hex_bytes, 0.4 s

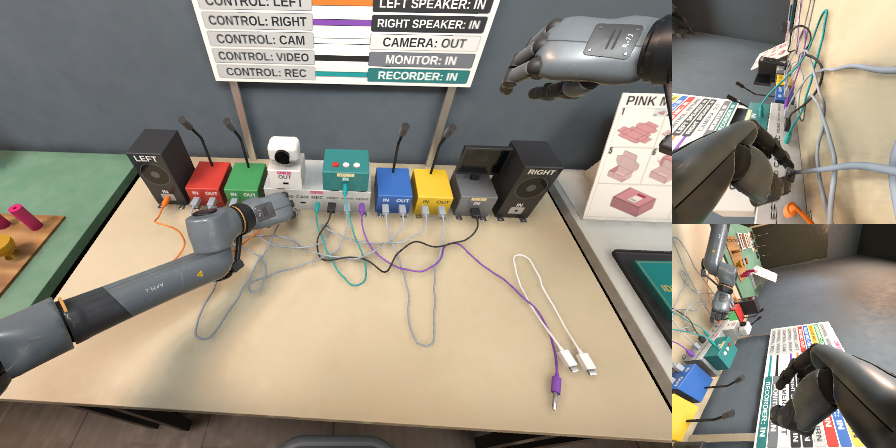R 268 207 427, 2 69 73, -93 -26 27, 11, tips 16 27 123, 25 65 125, 6 44 74, -13 41 67. L -127 559 511, 3 67 74, -94 26 -20, 0, tips 9 -35 123, 24 -56 125, 6 -45 63, -14 -43 56. Base. Head 0 50. Camera 601, 0 77 64, 100 0 0

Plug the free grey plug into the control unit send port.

800800800800800800E3A8008008008008008008008008008008008008097F181682C83E668FFF800800800800800800800800800800800800800800800800800
